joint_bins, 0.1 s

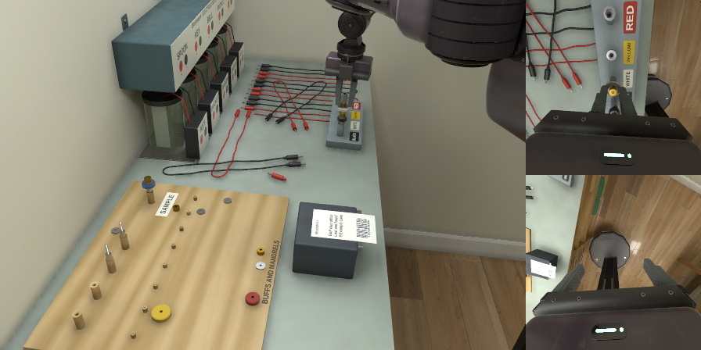R joints 157 23 -123 137 -43 40 -156, 300 -69 322, 0 0 -100, 0 -100 0, 110. L joints 86 3 -108 41 -74 10 94, 616 84 92, 0 0 -100, -59 -81 0, 22. Torso joints 828. Base. Camera -377 631 635, 78 -25 -58, -30 -95 1

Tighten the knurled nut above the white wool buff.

128 128 128 128 128 128 128 255 129 128 126 129 129 129 173 51 128 128 128 128
